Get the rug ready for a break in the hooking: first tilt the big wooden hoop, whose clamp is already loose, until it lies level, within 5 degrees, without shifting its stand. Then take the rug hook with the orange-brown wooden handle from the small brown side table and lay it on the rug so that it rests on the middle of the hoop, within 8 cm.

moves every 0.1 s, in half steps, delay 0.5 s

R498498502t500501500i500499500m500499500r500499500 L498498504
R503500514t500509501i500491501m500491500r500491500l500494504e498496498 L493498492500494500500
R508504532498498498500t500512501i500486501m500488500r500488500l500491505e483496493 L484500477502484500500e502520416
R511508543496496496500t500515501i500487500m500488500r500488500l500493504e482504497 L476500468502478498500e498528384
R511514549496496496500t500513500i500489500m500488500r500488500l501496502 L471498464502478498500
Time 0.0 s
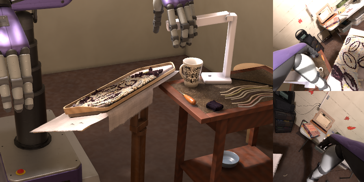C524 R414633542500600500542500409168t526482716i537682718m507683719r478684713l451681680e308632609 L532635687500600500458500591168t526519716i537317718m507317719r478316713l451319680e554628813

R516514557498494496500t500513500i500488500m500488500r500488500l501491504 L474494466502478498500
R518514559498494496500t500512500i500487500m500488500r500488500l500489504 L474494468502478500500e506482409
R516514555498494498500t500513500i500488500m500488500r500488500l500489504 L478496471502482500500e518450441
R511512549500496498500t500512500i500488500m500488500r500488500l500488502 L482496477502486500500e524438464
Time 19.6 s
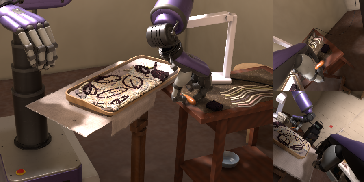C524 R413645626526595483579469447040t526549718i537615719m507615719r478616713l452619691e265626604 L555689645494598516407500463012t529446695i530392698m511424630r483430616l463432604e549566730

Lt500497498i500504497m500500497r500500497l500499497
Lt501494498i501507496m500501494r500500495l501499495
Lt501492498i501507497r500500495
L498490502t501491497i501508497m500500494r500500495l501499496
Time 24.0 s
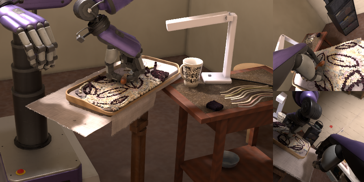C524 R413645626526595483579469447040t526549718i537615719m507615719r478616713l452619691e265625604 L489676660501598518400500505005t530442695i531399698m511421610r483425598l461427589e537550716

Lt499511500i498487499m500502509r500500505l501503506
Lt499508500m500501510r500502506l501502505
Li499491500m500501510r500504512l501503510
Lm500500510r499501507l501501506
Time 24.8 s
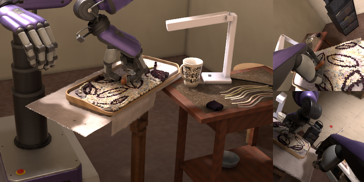C524 R413645626526595483579469447040t526549718i537615719m507615719r478616713l452619691e265625604 L489676660501598518400500505023t529453695i529384697m511423618r483427604l462429594e537550717

L497430512r500501502l501501502
L498422526r500501502
L497418542r500501502l501501502e508462532
L496424560r500501501e511462537
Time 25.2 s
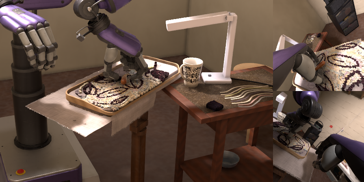C524 R413645626526595483579469447040t526549718i537615719m507615719r478616713l452619691e265626604 L489673660501598517400500505024t529454695i529382698m511424629r482428612l462431601e537549717

L495434569e513468539
L495446567e498448534
L496452560e482424531
L494454555506500500500e478428528
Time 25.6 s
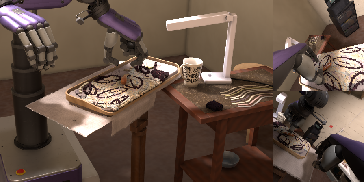C524 R413645626526595483579469447040t526549718i537615719m507615719r478616713l452619691e265625604 L489658664501599517400500505024t529454695i529382698m511424629r483429615l463432604e538541722

L495460546e485458519
L498478528
L501494510
hold
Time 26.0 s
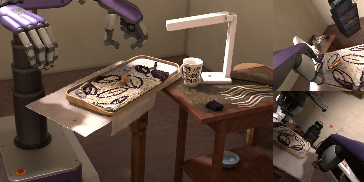C524 R414645626526595483579469447040t526549718i537615719m507615719r478616713l452619691e265625604 L488645677501599515400500505024t529454695i529382698m511424629r483430616l463432605e541529734

hold
hold
hold
hold
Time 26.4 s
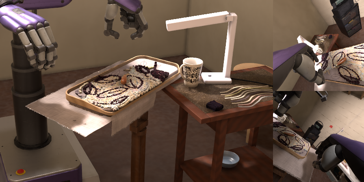C524 R413645626526595483579469447040t526549718i537615719m507615719r478616713l452619691e265625604 L488638685501599515400500505024t529454695i529382698m511424629r483430616l463432605e539517742

hold
hold
hold
hold
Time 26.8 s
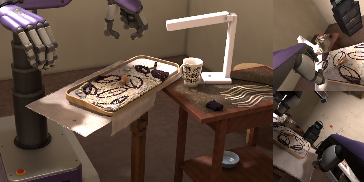C524 R413645626526595483579469447040t526549718i537615719m507615719r478616713l452619691e265625604 L488638685501598517400500505024t529454695i529382698m511424629r483430616l463432605e539517741

hold
hold
hold
hold
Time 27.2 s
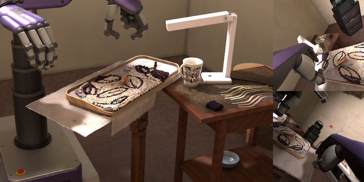C524 R413645626526595483579469447040t526549718i537615719m507615719r478616713l452619691e265625604 L488638685501598518400500505024t529454695i529382698m511424629r483430616l463432605e538517741

hold
hold
hold
hold
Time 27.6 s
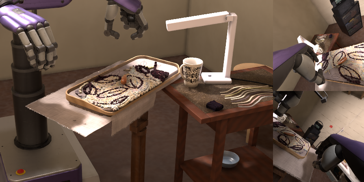C524 R413645626526595483579469447040t526549718i537615719m507615719r478616713l452619691e265625604 L488638685501598518400500505024t529454695i529382698m511424629r483430616l463432605e538517741

done
